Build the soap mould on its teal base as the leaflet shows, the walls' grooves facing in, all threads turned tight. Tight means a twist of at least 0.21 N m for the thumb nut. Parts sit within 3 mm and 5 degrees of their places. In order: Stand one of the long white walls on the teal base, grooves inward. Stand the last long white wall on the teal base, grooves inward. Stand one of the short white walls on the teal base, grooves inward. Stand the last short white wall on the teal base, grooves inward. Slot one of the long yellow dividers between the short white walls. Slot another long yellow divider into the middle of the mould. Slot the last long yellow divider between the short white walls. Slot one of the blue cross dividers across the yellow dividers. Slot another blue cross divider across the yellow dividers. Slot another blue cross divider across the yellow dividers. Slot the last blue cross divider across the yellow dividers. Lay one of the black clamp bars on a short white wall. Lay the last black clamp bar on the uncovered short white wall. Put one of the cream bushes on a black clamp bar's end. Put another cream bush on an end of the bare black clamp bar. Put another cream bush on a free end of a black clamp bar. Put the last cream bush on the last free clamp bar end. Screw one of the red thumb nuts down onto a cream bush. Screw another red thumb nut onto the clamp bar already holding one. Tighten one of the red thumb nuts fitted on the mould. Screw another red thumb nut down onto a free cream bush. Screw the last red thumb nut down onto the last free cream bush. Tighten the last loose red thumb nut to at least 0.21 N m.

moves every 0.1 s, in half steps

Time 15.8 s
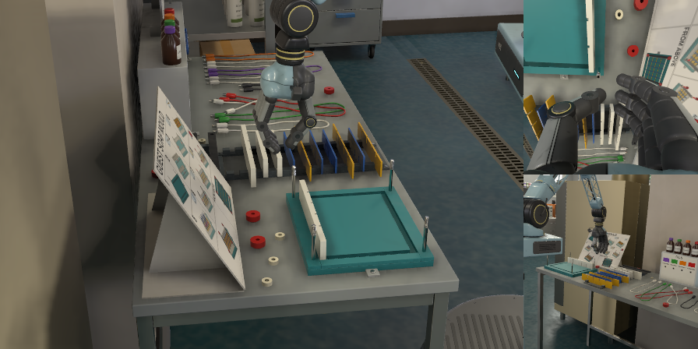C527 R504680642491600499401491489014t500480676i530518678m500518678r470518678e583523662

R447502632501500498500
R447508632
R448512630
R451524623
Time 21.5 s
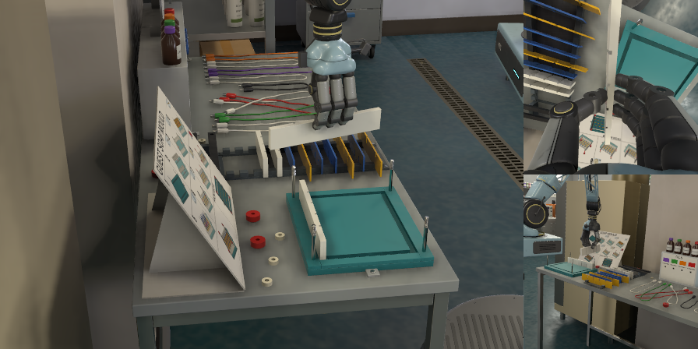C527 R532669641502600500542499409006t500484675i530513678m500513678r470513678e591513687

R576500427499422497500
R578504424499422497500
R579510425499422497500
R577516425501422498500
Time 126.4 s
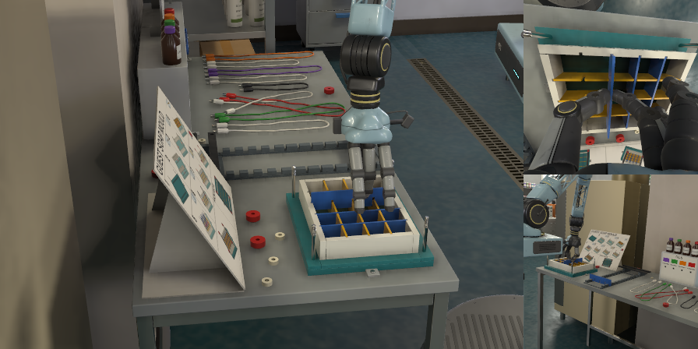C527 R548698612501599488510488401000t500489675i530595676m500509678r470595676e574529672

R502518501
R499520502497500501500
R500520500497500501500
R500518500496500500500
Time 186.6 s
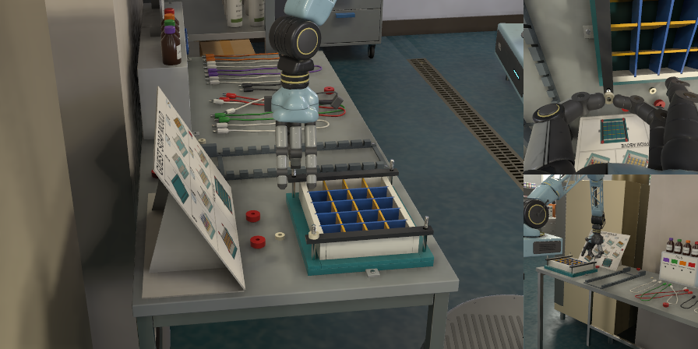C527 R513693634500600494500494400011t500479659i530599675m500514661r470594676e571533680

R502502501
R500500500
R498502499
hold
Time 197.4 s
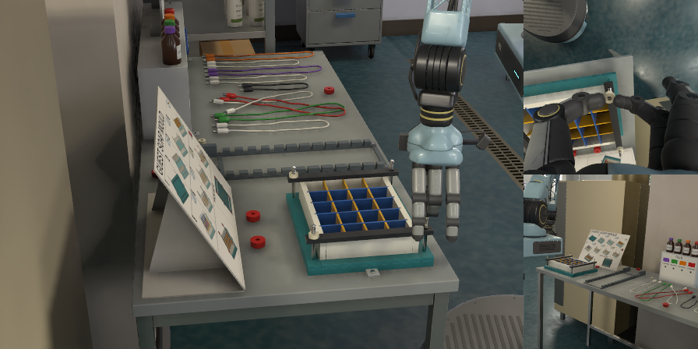C527 R574691576500600494491494401011t500479658i530595676m500514660r470595676e599522633

hold
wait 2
R500500500
R500504500
R499506497
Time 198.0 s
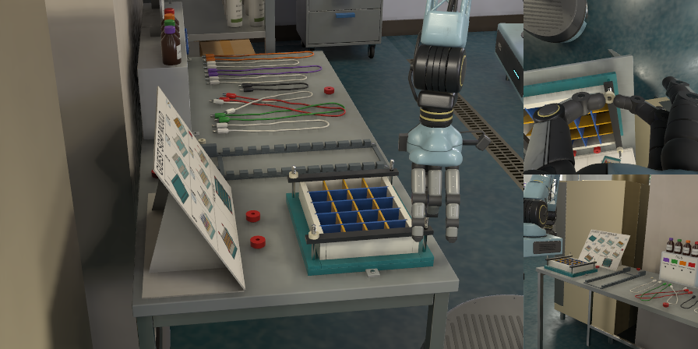C527 R574691576500600494491494401011t500479658i530595676m500514660r470595676e599522633

R497506496501502498500
R496506498
R499508502
R502506501
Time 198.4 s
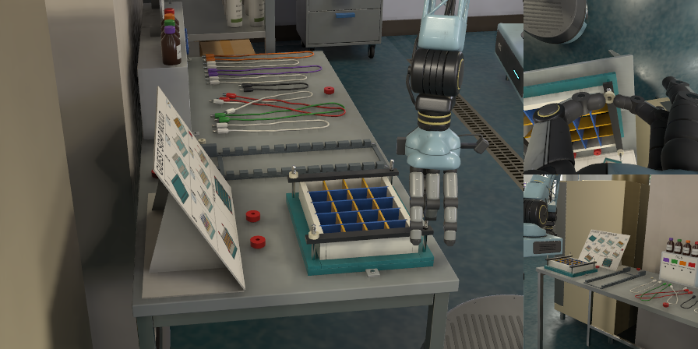C527 R574693576501600494490494401011t500479658i530595676m500514660r470595676e598523633

R503504499
hold
R500502500
R497502501
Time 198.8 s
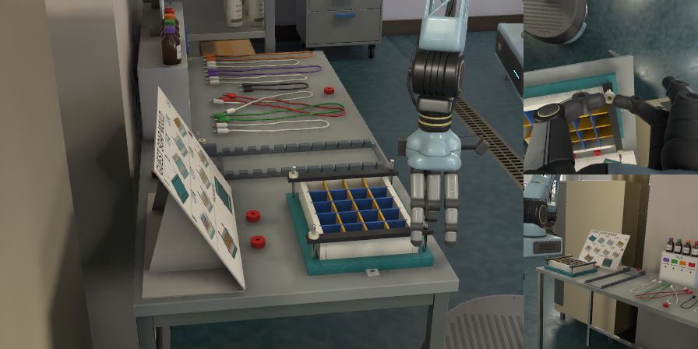C527 R574693575500600494490494401011t500479658i530595676m500514660r470595676e598524632

R497502501
R497502501
R501502503
hold
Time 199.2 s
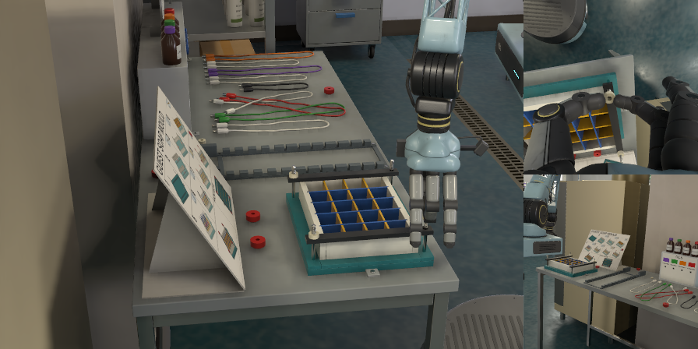C527 R574694576501600494490494401011t500480658i530595676m500514660r470595676e597524632

R502502501
R502506501
R502510501
R500512500
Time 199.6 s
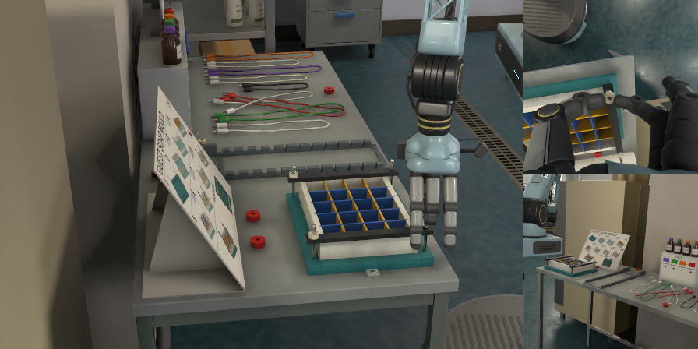C527 R574695575500600494490494401011t500480658i530595676m500514660r470595676e597525631

R500512500
R502512501
R502512501
R502512501
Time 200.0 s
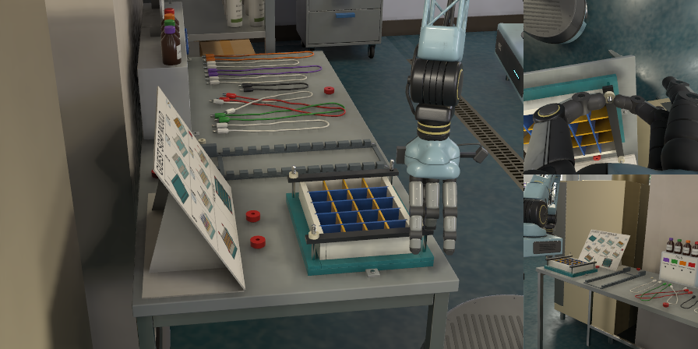C527 R574697575500600494490494401011t500480658i530595676m500514660r470595676e596526630

R500510500
R500510500
R502508501
hold
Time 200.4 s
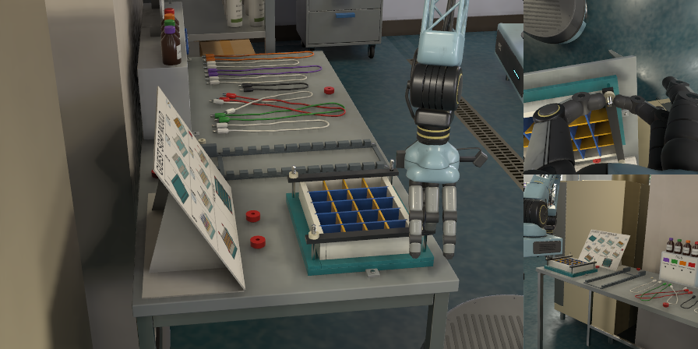C527 R574699575500600494490494401011t500480658i530595676m500514660r470595676e595528629

R502502501
hold
hold
R500500500t500503499m500494497
Rt500501500m500499500
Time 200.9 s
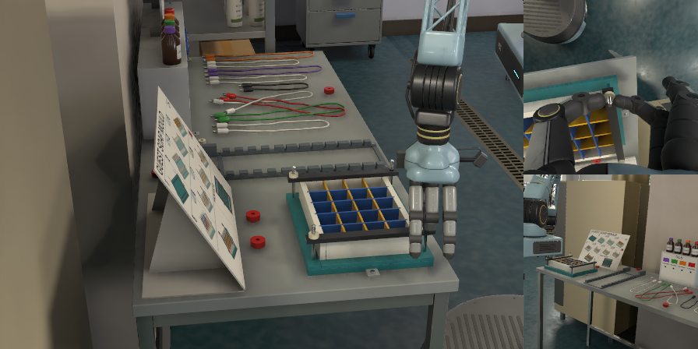C527 R574699575500600494490494401011t500480658i530595676m500514661r470595676e595528628

R499498502t500499500m500501500
hold
R500496500t500498500m500502500
R500496500t500496500i500511495m500505500r500511494
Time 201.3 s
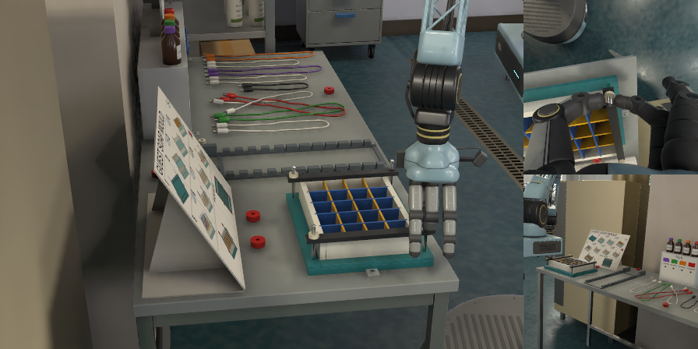C527 R574699576501600494490494401013t500479658i530595676m500515661r470595676e595527629

R500496500t500494500i500517491m500508500r500517491
R502494501t500493500i500517490m500509500r500517490
R500478500t500496500i500516489r500515490
R496462505i500513490r500513490
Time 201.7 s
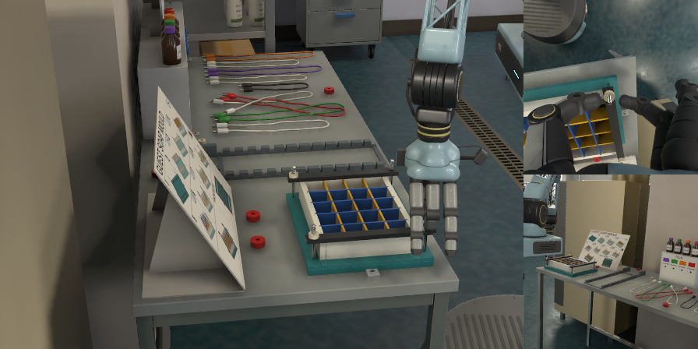C527 R574697575500600494490494401028t500473658i530613666m500524661r470613666e596526630

R478448527500504500500i500510492
R456446557500510500500i500506495r500507495
R431458587500512500500i500504497m500500499r500504497
R416476604500514500500
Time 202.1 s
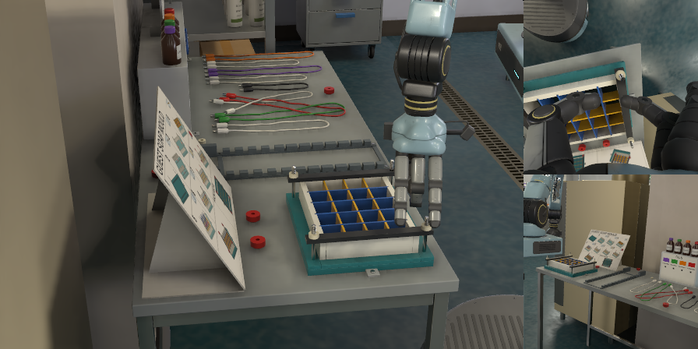C527 R566687585499600494485494401030t500472658i530624657m500525661r470625657e597519641

R408492612500516500500
R408498612500518500500r500502498
R410500612500520500500
R409500614500522500500
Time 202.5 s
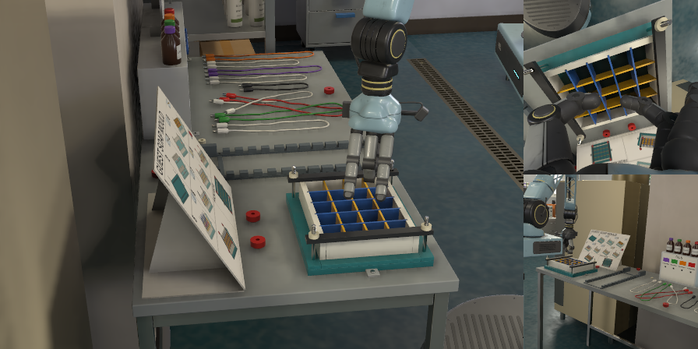C527 R548686607499600494474494404030t500472658i530625657m500525660r470622659e590519657

R408500612500522500500
R408500612500524500500
R408500612500524500500
R410500612501526503500
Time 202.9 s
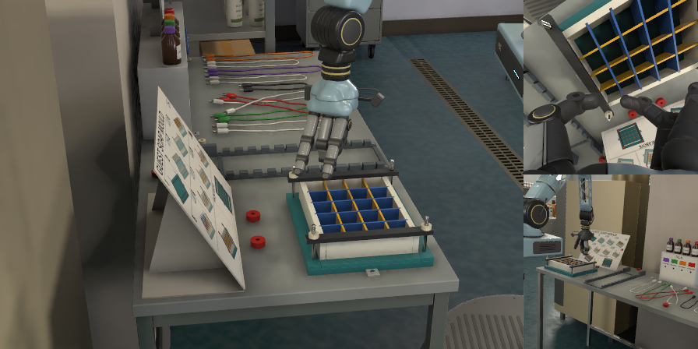C527 R530686630498600493458493409030t500472658i530625657m500525660r470622659e583521672

R410500612501526503500
R411500611501526503500
R408500612500526500500
R410500612500526500500
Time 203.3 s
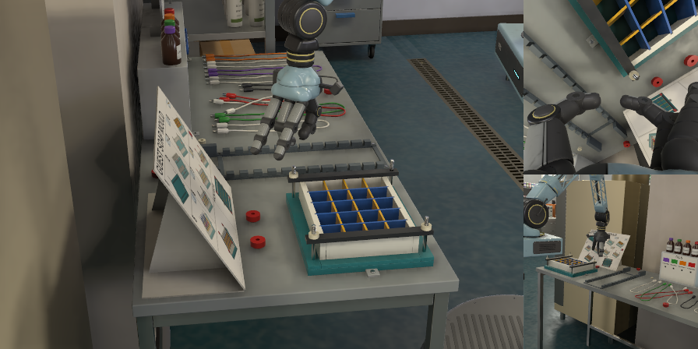C527 R512687652497600494443493418030t500472658i530625657m500525660r470622659e578525684

R408500612499526502500
R411500611499526502500
R410500612501526503500
R410500612501526503500
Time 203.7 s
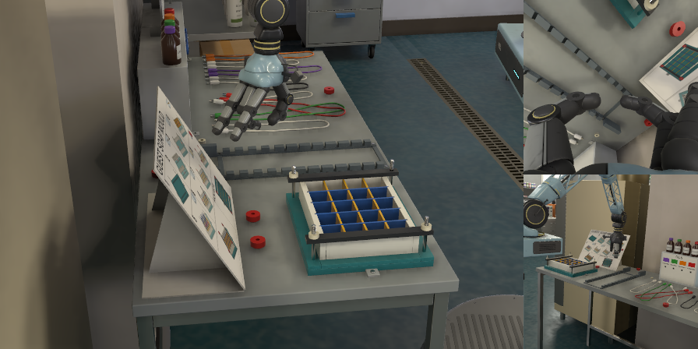C527 R494687675496600494429493430030t500472658i530625657m500525660r470622659e572531695

R409500610501526503500
R411500611499524502500
R410500612499522502500
R409502614501522503500
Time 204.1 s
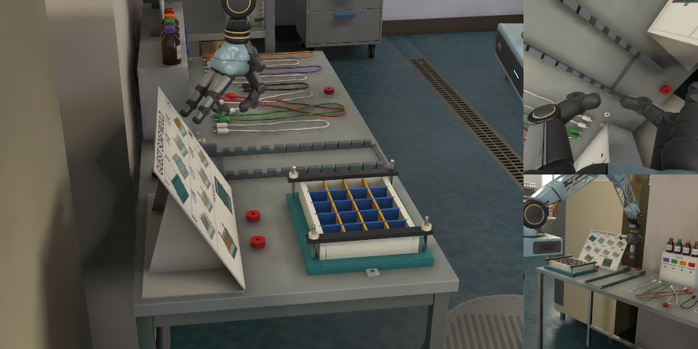C527 R476686697494600495418492443030t500472658i530625657m500525660r470622659e566540705

R411514611501522503500
R414532603501520503500
R427564590501518503500
R443590570501516503500
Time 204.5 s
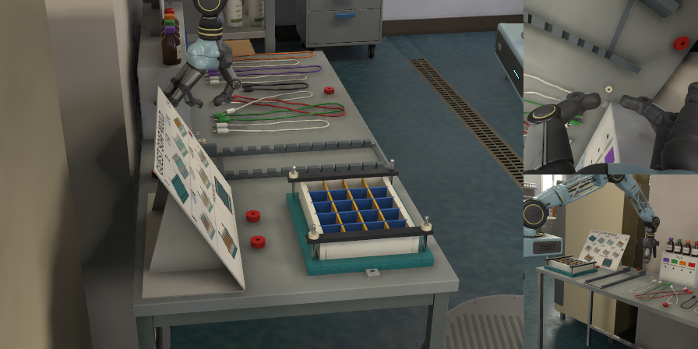C527 R459692718493600496411492455030t500472658i530625657m500525660r470622659e558556713

R465600541
R481590522
R494568508501500503500
R499546502
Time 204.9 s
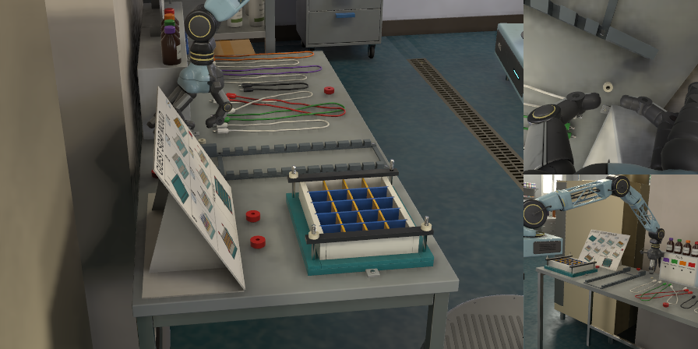C527 R454710724493600496409492459030t500472658i530625657m500525660r470622659e551572716

R501522498
R501508498
hold
hold
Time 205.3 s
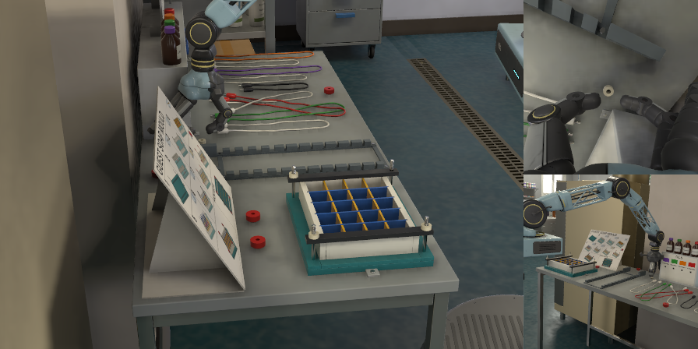C527 R454713724492600497409492459030t500472658i530625657m500525660r470622659e551574716

hold
R500502500
R503506499
R503510499
R504512497
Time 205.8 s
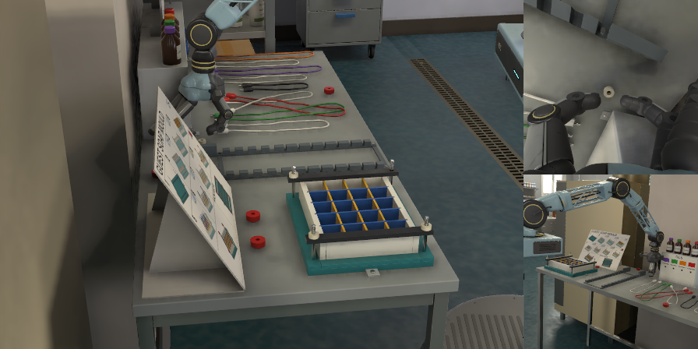C527 R455714724492600497409492459030t500472658i530625657m500525660r470622659e551574716

R504512497
R504512497
R503512499499502502500
R502512501
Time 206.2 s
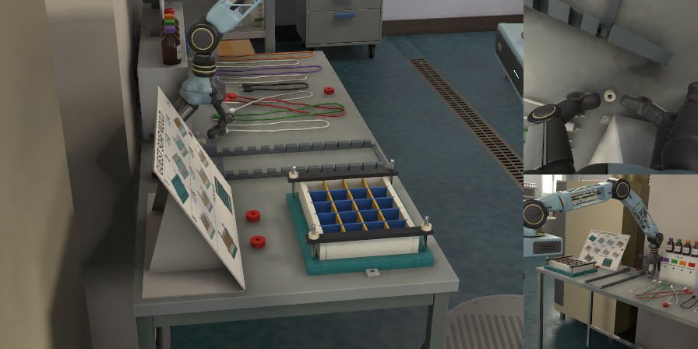C527 R455717724492600497409491459030t500472658i530625657m500525660r470622659e550575716

R502512501
R500510500
R500510500
R500510500
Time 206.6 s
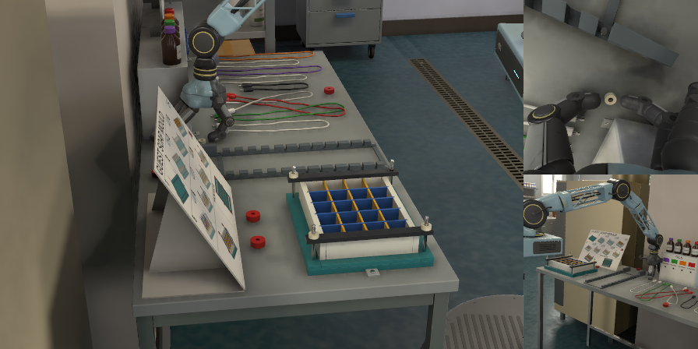C527 R455719724492600496409491460030t500472658i530625657m500525660r470622659e550576716

R500500500
hold
hold
hold
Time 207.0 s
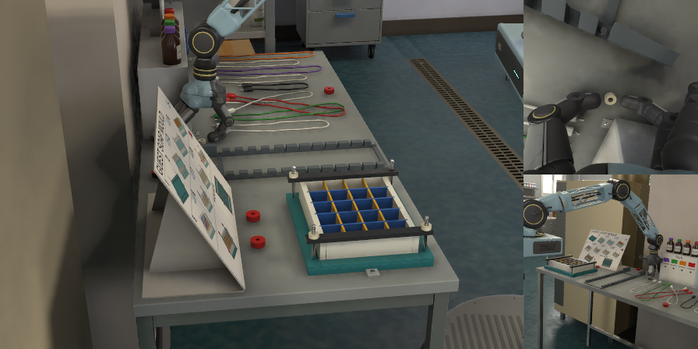C527 R455719724492600496409491460030t500472658i530625657m500525660r470622659e550576716

hold
hold
R500496500
R500494500
hold
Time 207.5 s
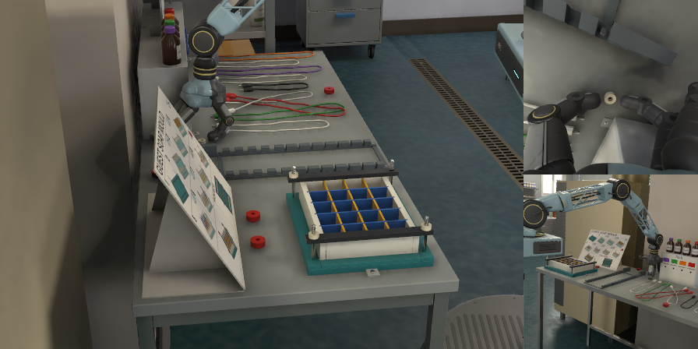C527 R455718724492600496409491460030t500472658i530625657m500525660r470622659e550576716

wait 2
Rt500502500m500498500r500502498
Rt500505500m500495500
hold
Rt500504500m500495500r500503497
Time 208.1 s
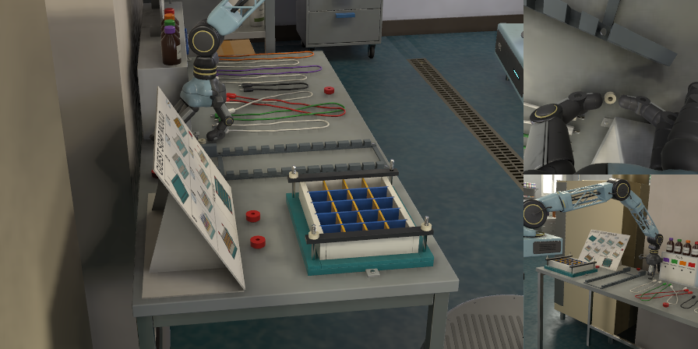C527 R455718724492600496409491460023t500476658i530625657m500522660r470621660e550576716

Rt500503500m500495500
Rt500503500m500495500
Rt500503499m500495500
Rt500504499m500495500
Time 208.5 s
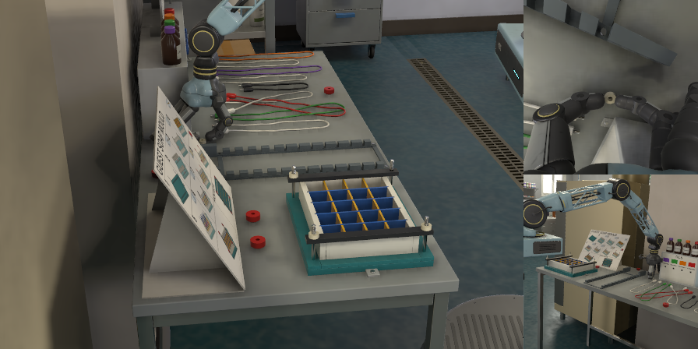C527 R455718724492600496409491460015t500478658i530625657m500517660r470621660e550576716

Rt500504499m500495500
Rt500499500m500499500
Rt500501498i500497502m500496497r500502498
Rt500504497i500493506m500492495r500498501
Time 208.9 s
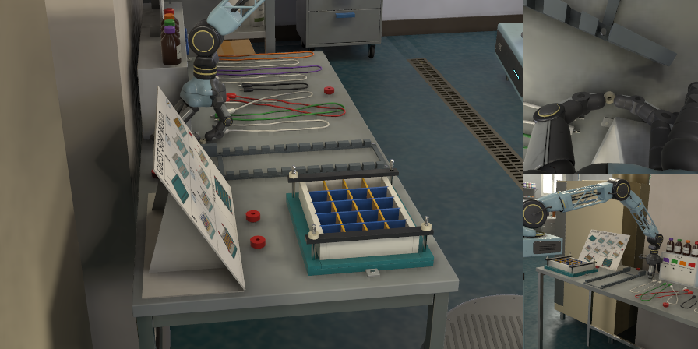C527 R455718724492600496409491460012t500479658i530624657m500515660r470621661e550576716

R500498500t500505497i500493506m500491495r500494505
R502488501i500492506r500493505
R503472499t500507497i500492506m500490495r500495504
R506450496i500492506r500495503
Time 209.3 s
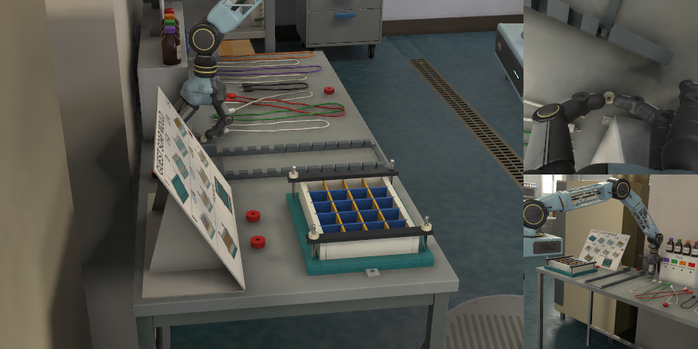C527 R455716724492600496409491460012t500479658i530615665m500514660r470612667e551574716

R511428490i500492505r500494504
R530410479500498500500i500492505
R547400465500496500500i500492505r500494503
R571408447501494498500i500492505
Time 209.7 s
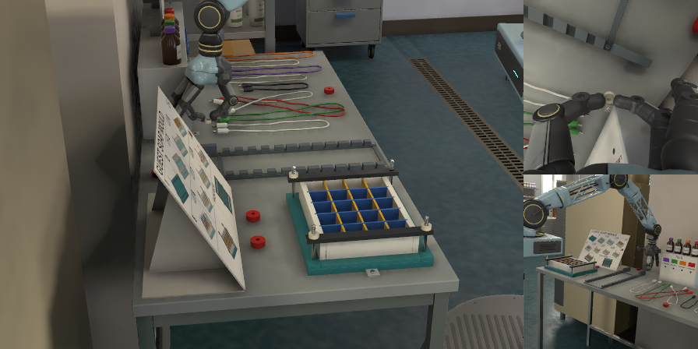C527 R461700720491600496409490459012t500479658i530605671m500514660r470606671e557558714

R589426433499492497500i500492504r500496502
R602452424499492497500i500495502r500494503
R611470419499492497500i500497501r500494503
R614486416499490497500i500497501
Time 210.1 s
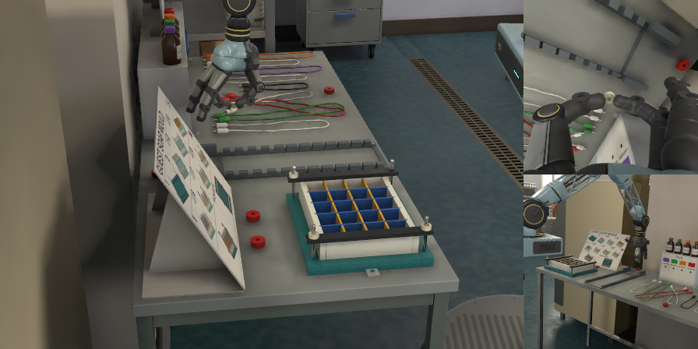C527 R480688706491600496412490454012t500479658i530598675m500514660r470599675e568538707

R614494416499490497500r500496501
R614500416499492497500
R612500416501492498500
R612500416501492498500
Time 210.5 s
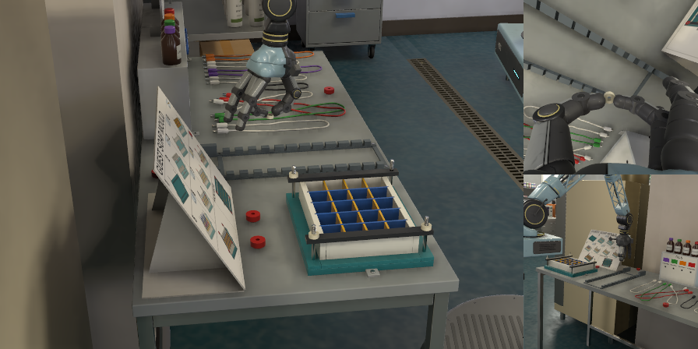C527 R499688691491600495414490450012t500479658i530595676m500514660r470595676e577526699

R612498416499490497500
R613500418498492499500
R613500418498492499500
R614500416499492497500
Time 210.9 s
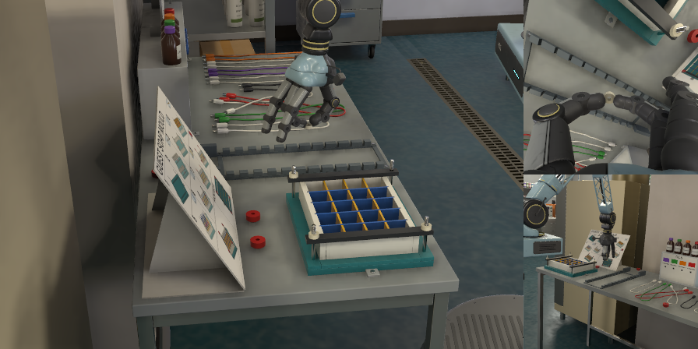C527 R524687672491599495418490444012t500479658i530595676m500514660r470595676e586517689

R611500417499492497500
R611500417501494498500
R612502420501494498500
R607504422
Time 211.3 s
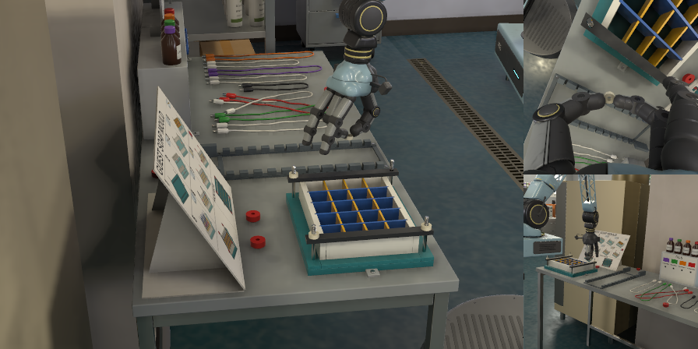C527 R547687656492600495420490441012t500479658i530595676m500514660r470595676e594512675

R597506430498496499500
R580508442498496499500
R564508453499494497500
R541510468
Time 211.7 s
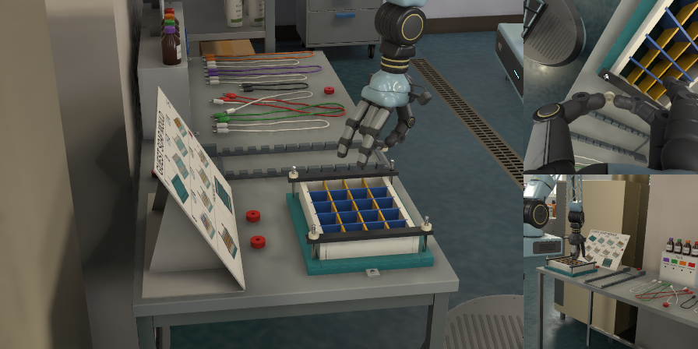C527 R563689643492600494422490438012t500479658i530595676m500514660r470595676e600510664

R526510483
R510508493500498500500
R504502497
hold
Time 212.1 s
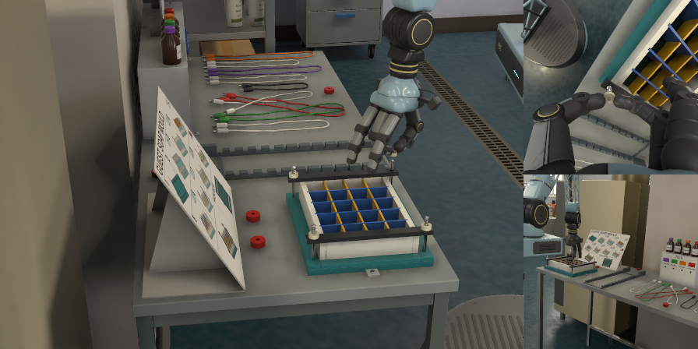C527 R567690641493600494423491437012t500479658i530595676m500514660r470595676e600510661

hold
hold
hold
hold
R500502500
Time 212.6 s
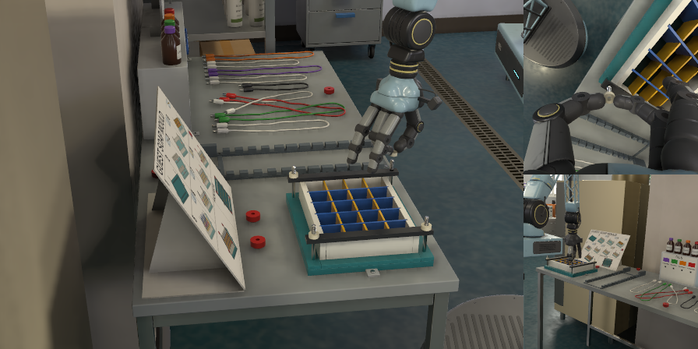C527 R567690641493600494423491437012t500479658i530595676m500514660r470595676e600510661

R499506497500502500500
R499508497
R499508497
R501508498
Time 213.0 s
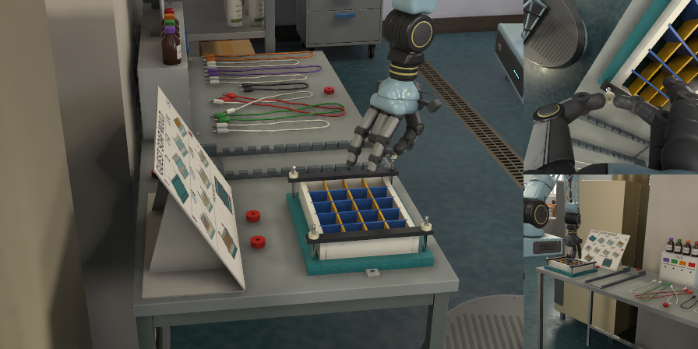C527 R567692640493600494422491438012t500479658i530595676m500514660r470595676e599511660

R500508500
R500506500
R501504498
R501502498
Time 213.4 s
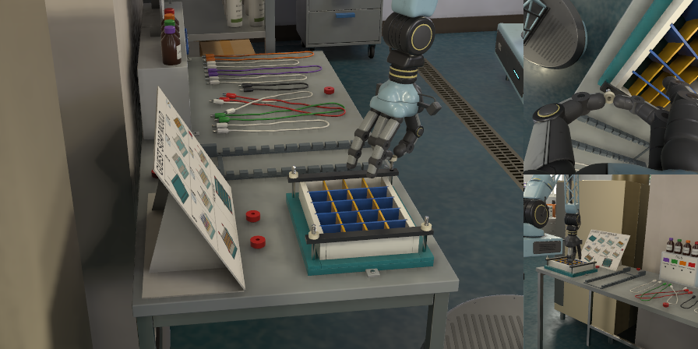C527 R567693640493600494422491438012t500479658i530595676m500514660r470595676e598512659

R498502499
R497502501
R498502504
hold
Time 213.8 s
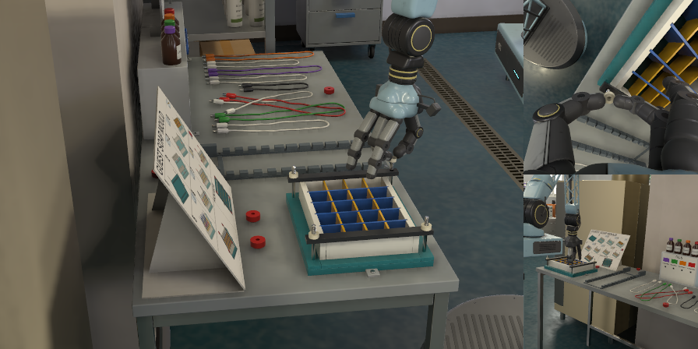C527 R566693640493600494422491438012t500479658i530595676m500514660r470595676e597512659

R504502502
hold
R501504498
R500506500
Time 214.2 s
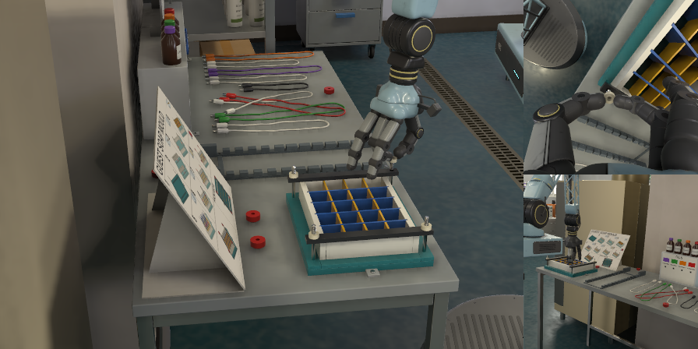C527 R567694640493600494422491438011t500480658i530595676m500514660r470595676e597513659

R500510500
R500512500
R500512500
R500512500
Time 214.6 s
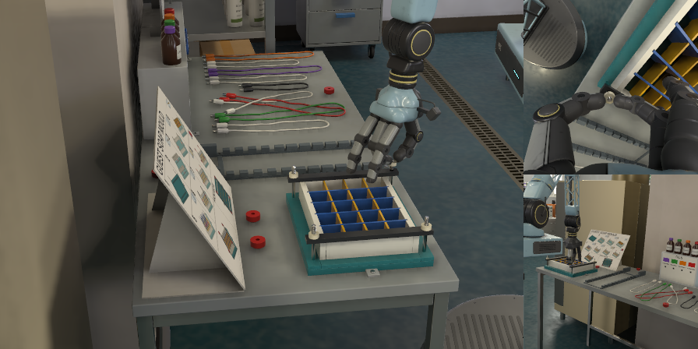C527 R567696640493600494422491438011t500480658i530595676m500514660r470595676e595514658

R500512500
R500512500
R500510500
R502508501
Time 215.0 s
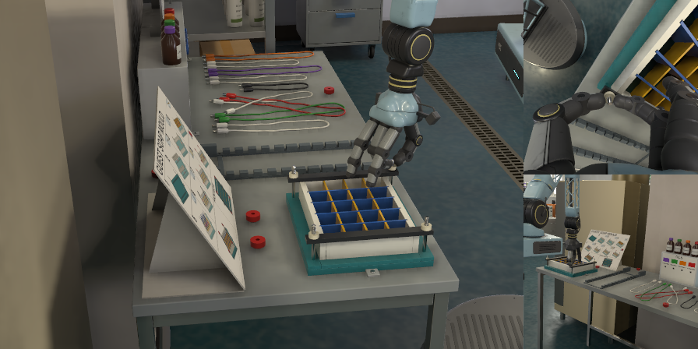C527 R567698640493600494422491438011t500479658i530595676m500514660r470595676e593516656

R502508501
hold
hold
hold
